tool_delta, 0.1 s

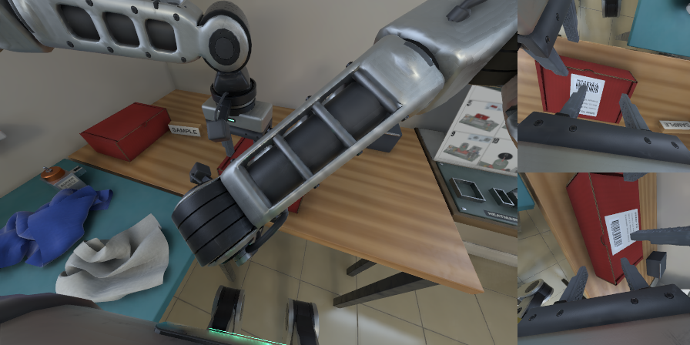R 20 297 207, 28 72 64, 29 -69 66, 60. L -32 255 283, 4 100 8, -92 0 40, 60. Base. Head 9 48. Camera 392, 0 74 67, 100 0 0

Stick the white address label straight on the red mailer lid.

R469516485506500500500 L504541481500497500500 B500500500 E501500
